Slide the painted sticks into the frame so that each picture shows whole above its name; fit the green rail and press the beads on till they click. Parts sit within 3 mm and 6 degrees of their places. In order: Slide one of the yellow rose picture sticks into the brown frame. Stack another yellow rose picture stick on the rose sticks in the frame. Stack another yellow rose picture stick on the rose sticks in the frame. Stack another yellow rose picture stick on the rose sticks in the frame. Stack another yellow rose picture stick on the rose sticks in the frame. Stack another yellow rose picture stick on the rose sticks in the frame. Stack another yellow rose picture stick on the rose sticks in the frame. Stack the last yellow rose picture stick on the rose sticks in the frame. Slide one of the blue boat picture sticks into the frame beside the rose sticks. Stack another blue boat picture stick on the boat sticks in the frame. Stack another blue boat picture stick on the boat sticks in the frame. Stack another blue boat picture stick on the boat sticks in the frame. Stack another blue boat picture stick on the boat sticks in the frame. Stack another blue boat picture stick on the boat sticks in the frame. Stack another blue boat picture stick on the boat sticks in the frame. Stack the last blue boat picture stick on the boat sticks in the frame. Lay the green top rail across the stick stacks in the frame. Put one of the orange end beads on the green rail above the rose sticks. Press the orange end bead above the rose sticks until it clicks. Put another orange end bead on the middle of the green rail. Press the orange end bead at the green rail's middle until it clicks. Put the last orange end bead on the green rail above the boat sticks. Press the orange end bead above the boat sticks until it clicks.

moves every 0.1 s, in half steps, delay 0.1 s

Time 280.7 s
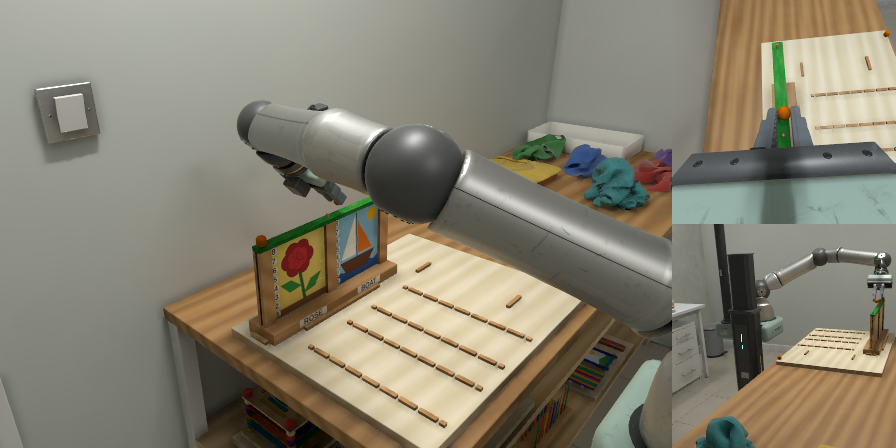C523 R499591487548571551573500432016e521544381

R500502500500500500500
hold
R500500500498500501500
R496502495492500507500
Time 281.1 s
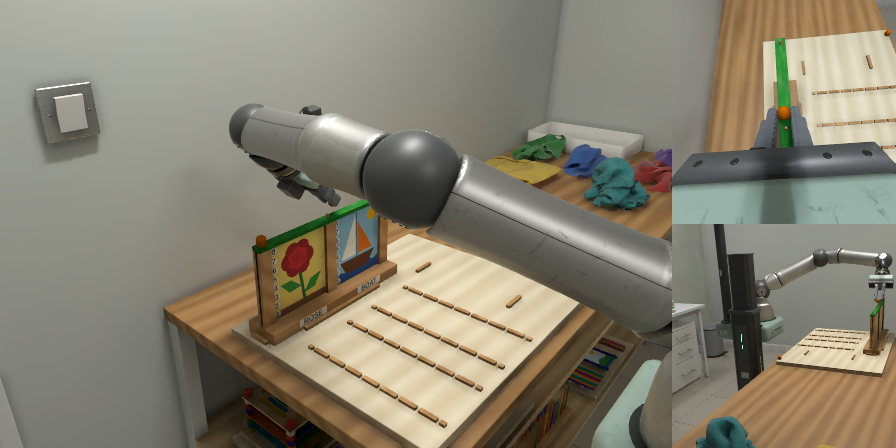C523 R498591487548571552573500432016e520545381

R489506489486500514500
R489508487484500515500
R491508488486500514500
R495506493490500508500
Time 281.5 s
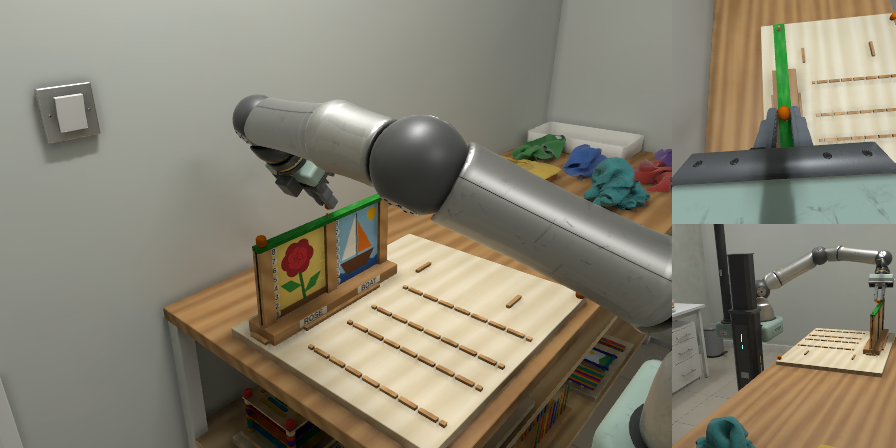C523 R496592485542578546573500432016e522541383

R497504497
R498504501
hold
hold
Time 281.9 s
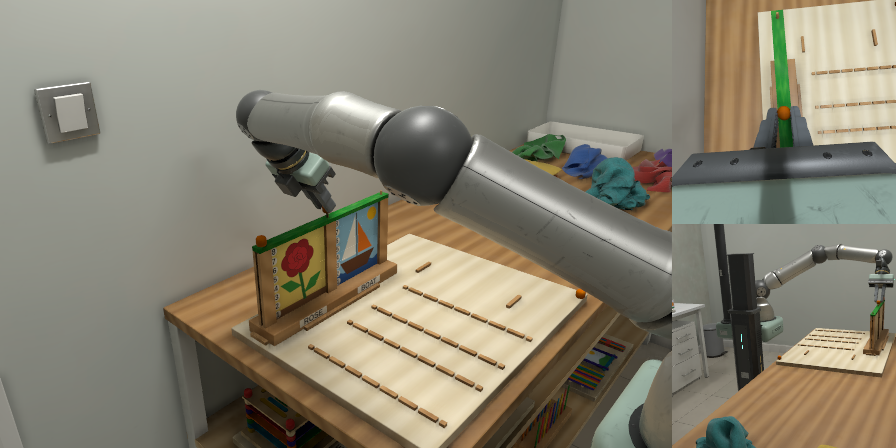C523 R495593484539582542573500432016e523540385

R500504500
R502508499
R500508500
R500508500
